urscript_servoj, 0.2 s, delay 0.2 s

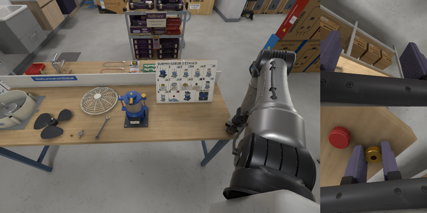R joints -9 94 -90 93 -93 -9 108, -11 -643 17, 0 0 -100, -96 27 0, 25. L joints 125 30 -110 76 -60 95 9, 580 193 589, 1 -2 -100, -56 -83 1, 94. Torso joints 461. Base. Head -62 52. Camera 195 -66 803, 29 -54 -79, -88 -47 0
servoj([-0.1623, 1.6351, -1.5621, 1.6298, -1.6177, -0.1503, 1.8872]) # right
rq_move(186) # right
servoj([2.1898, 0.5197, -1.9129, 1.3243, -1.0479, 1.6664, 0.1548]) # left
rq_move(0) # left
set_torso([0.461])
set_base([0.000, 0.000, 0.0000])
set_head([-1.0860, 0.9115])

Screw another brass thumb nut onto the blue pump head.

servoj([0.1590, 1.6379, -1.8605, 1.6299, -1.6474, -0.1276, 1.8966]) # right
rq_move(255) # right
servoj([2.1900, 0.5208, -1.9127, 1.3265, -1.0480, 1.6657, 0.1560]) # left
set_base([0.000, 0.000, -0.0001])
